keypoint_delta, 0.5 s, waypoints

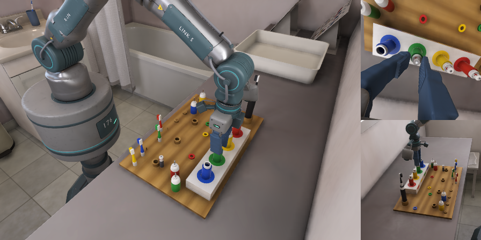R 126 492 461, 1 100 5, 56 -4 83, 23. Camera 616, 0 65 76, 100 0 0

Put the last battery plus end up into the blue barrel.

R492485503501499499501499499
